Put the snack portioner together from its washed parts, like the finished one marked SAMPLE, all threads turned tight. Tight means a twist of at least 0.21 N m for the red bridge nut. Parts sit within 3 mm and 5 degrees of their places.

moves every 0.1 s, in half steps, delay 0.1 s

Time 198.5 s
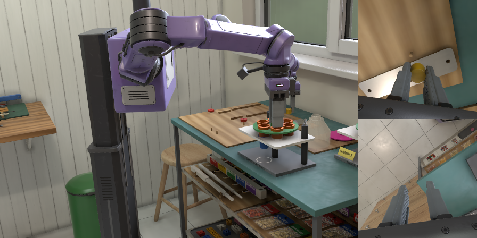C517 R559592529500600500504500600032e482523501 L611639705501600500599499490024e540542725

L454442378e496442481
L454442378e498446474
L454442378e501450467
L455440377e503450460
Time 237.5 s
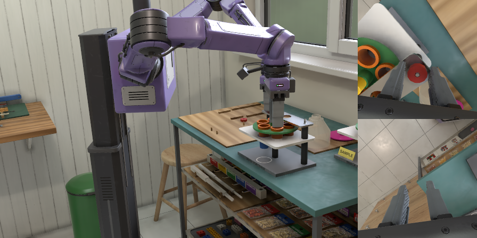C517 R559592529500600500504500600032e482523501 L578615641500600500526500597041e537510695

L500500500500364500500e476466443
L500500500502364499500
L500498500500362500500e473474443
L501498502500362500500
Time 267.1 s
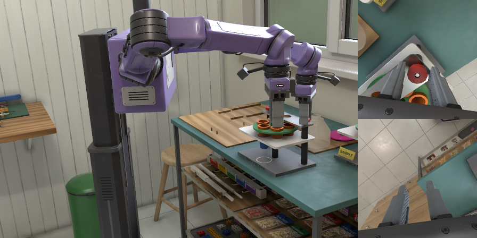C517 R559592529500600500504500600032e481523501 L598615595500600500473500404041e546550661

L500500500500360500500
L500500500500360500500
L500498500500360500500e496486498
L501498502500358500500
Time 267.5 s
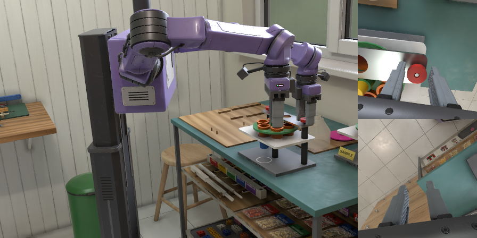C517 R559592529500600500504500600032e481523501 L598615595500600500552500415041e546548659

L498500501500358500500
L498500501500358500500
L498500501500360500500e496488495
L500500500500360500500
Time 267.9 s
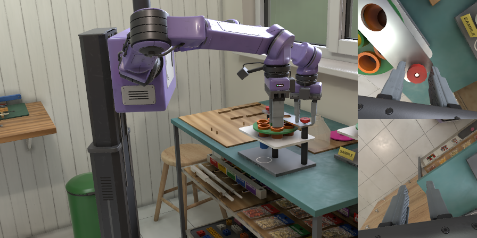C517 R559592529500600500504500600032e482523501 L598615595500600500598500481041e545545659

L500500500500360500500
L500498500500360500500
L500498500500360500500
L500500500500358500500e493490490
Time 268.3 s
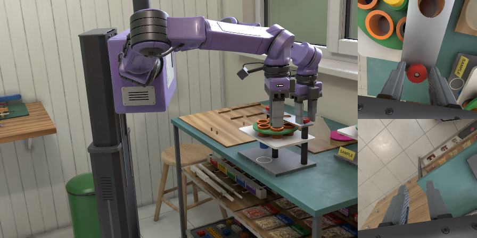C517 R559592529500600500504500600032e481523501 L598615595500600500581500559041e544543657

L500500500500358500500
L501500502500358500500
L500498500500360500500
L498500501500360500500
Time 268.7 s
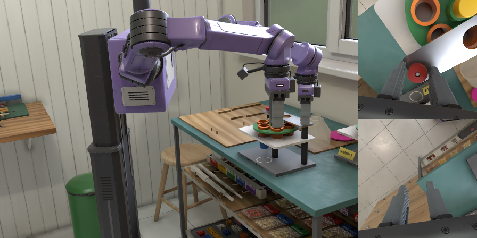C517 R559592529500600500504500600032e481523501 L598615595500600500512500599041e542541655

L500498500499360498500
L500500500499360498500e494488492
L501500502500360500500e497498500
L500500500500358500500
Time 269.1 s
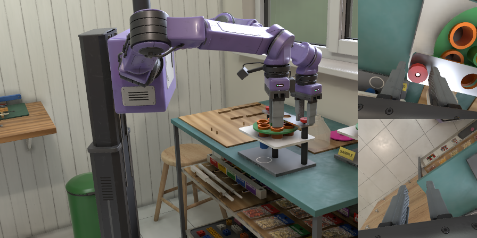C517 R559592529500600500504500600032e481523501 L598615595500600500436500576041e541539653

L500500500500358500500
L500498500500366500500
L500498500499406498500
L500500500499450498500
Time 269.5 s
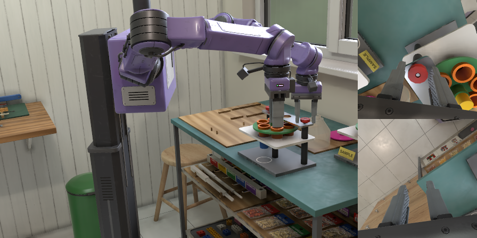C517 R559592529500600500504500600032e481523501 L598615595500600500400500508041e540538651

L498500501500482500500
hold
hold
L500500500
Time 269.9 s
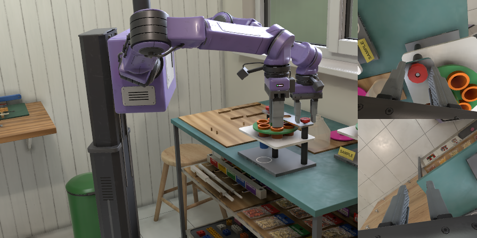C517 R559592529500600500504500600032e481523501 L598615595500600500400500503041e539538651

hold
hold
L500500500500500500460
hold
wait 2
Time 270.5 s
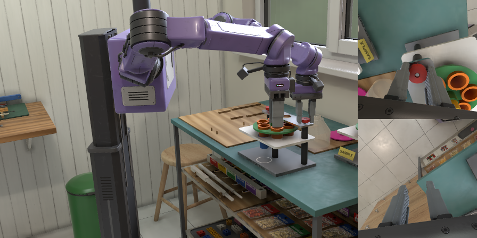C517 R559592529500600500504500600032e481523501 L598615595500600500400500503029e539538651

L501500502500524500500
L501500502500568500500e507504513
L501500502500608500500
L501500502500632500500
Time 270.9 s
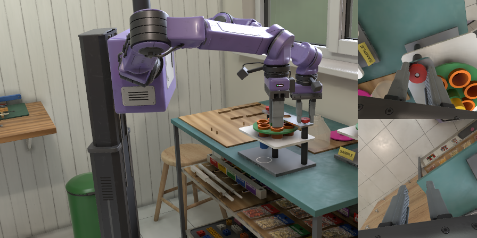C517 R559592529500600500504500600032e481523501 L598615595500600500403500525029e540538652

L501500502500638500500
L501500502500640500500e512512516
L501500502500640500500
L501500502500642500500
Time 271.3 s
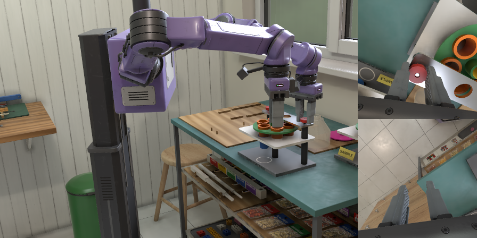C517 R559592529500600500504500600032e481523501 L598615595500600500450500587029e542540655

L501500502500642500500
L503500500500640500500
L503500500500640500500e508518511
L503500500500640500500
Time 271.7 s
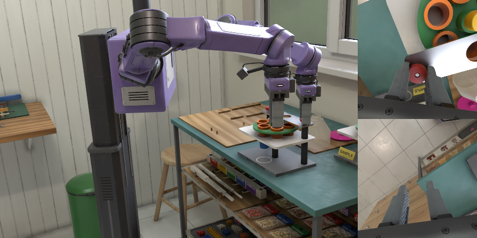C517 R559592529500600500504500600032e481523501 L598615595500600500530500595029e543542657

L503500500500642500500
L503500500500642500500
L502500499500640500500e507520510
L502500499500640500500
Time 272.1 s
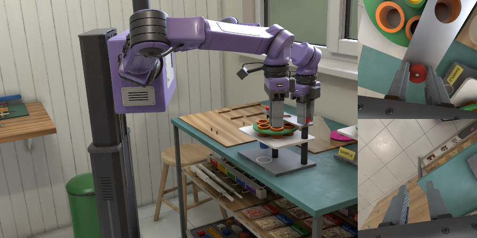C517 R559592529500600500504500600032e481523501 L598615595500600500590500543029e545545658

L500500500500640500500
L500500500500642500500
L500500500500642500500
L500500500500642500500e505518504
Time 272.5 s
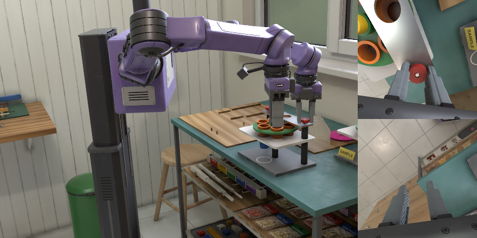C517 R559592529500600500504500600032e481523501 L598615595500600500589500454029e546547660

L500500500502640499500
L500500500502640499500
L500500500502640499500e504520502
L500500500502642499500
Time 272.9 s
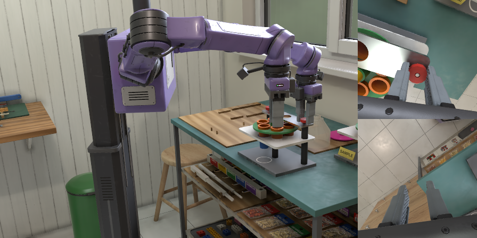C517 R559592529500600500504500600032e481523501 L598615595500600500536500407029e546550661

L500500500502642499500
L500500500500642500500
L500500500502640499500
Re500498500 L501500502502640499500e501518502
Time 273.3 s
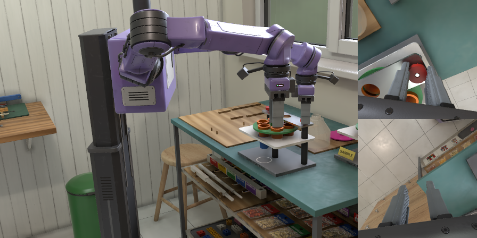C517 R559592529500600500504500600032e481523501 L598615595500600500447500415029e547552661

L501500502502616499512
L501500502502574499500
L500500500
L499500498500510500500
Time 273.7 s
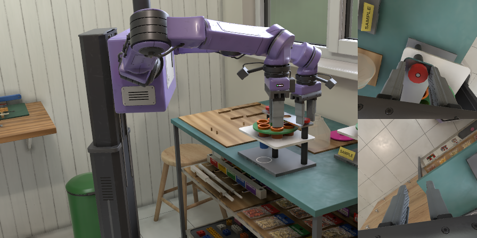C517 R559592529500600500504500600032e481523501 L598615596500600500413500451041e547554661

L500500500500476500500
L500500500500432500500
L500500500500392500500
L500500500500368500500e497488500
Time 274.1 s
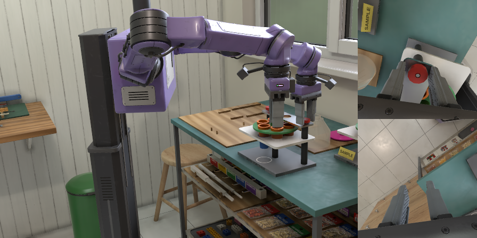C517 R559592529500600500504500600032e481523501 L598615595500600500430500429041e546553661

L500498500500362500500
L500500500500360500500
L500500500499360498500
L500500500499358498500e500488500
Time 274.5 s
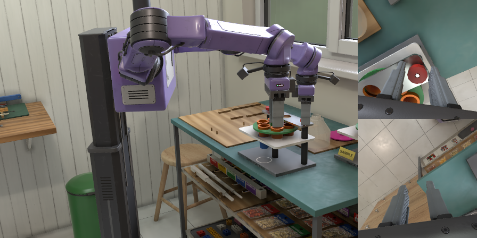C517 R559592529500600500504500600032e482522501 L598615595500600500504500400041e546551660

L498498501499358498500
L498500501498358501500
L500498500500360500500
L500500500500360500500
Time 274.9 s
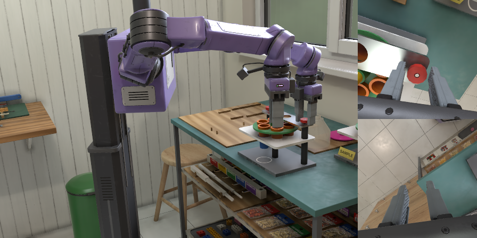C517 R559592529500600500504500600032e481523501 L598615595500600500576500435041e546548660

L500498500500360500500e495488494
L498500501500358500500
L498500501498358501500
L500500500500360500500
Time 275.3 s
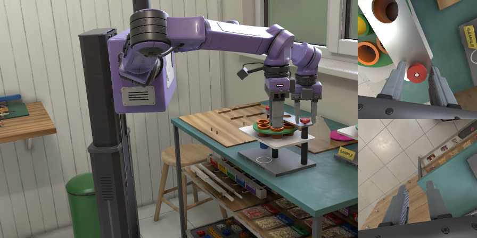C517 R559592529500600500504500600032e481523501 L598615595501600500600499501041e545546659

L500498500500360500500
L500498500500360500500e494488492
L500500500500358500500
L501500502499358498500
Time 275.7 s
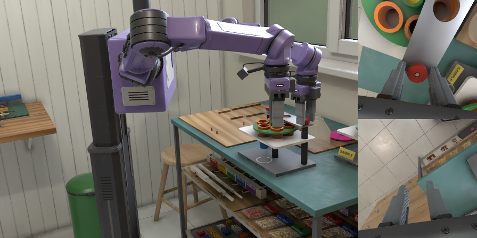C517 R559592529500600500504500600032e482523501 L598615595500600500567499574041e544543657

L501500502499360498500
L500498503500360500500e494488495
L498498501498360501500
L500500500498358501500
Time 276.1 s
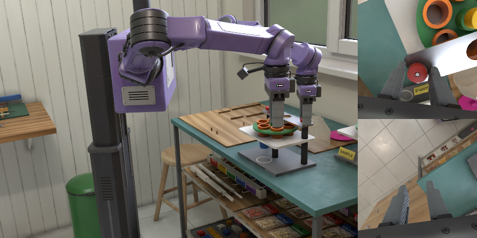C517 R559592529500600500504500600032e482523501 L598615595500600500492500600041e543541655

L500500500500358500500
L500500500500360500500
L500498500500360500500
L500500500499360498500e491488491
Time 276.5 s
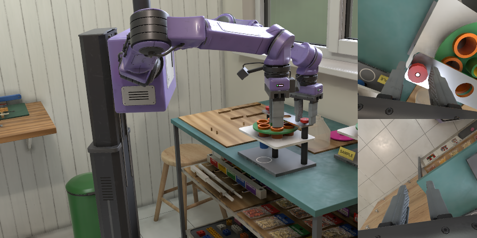C517 R559592529500600500504500600032e482523501 L598615595500600500421500561041e541539653

L500498500499384498500
L500500500500428500500
L500500500500468500500
L500500500500490500500
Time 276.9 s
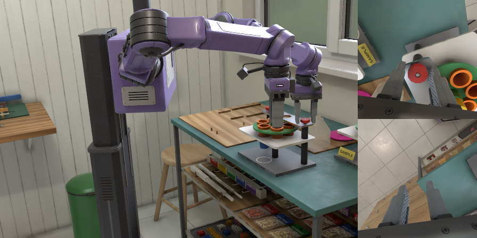C517 R559592529500600500504500600032e481523501 L598615595500600500400500504041e540538652

hold
hold
L501500502500500500460
hold
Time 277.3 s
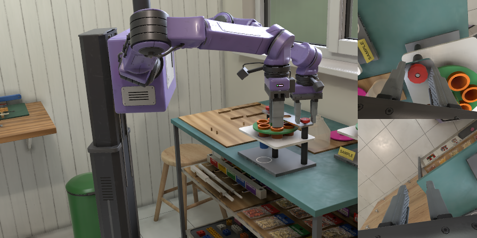C517 R559592529500600500504500600032e481523501 L598615595500600500400500503038e540538652

L501500502
hold
L501500502500508500500
L501500502500546500500
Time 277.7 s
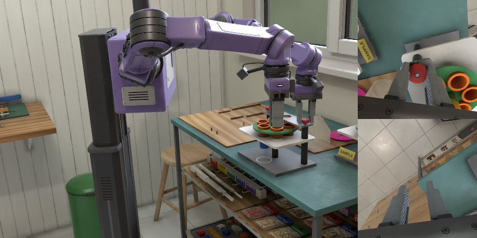C517 R559592529500600500504500600032e481523501 L598615595500600500400500506029e540538652

L501500502500590500500
L501500502500622500500
L501500502500636500500
L501500502500640500500e512514516
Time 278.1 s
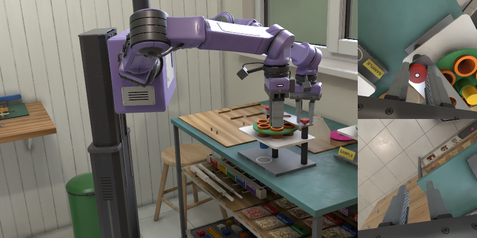C517 R559592529500600500504500600032e481523501 L598615595500600500420500560029e541539653

L501500502500640500500
L501500502500640500500
L501500502500642500500
L503500500500642500500
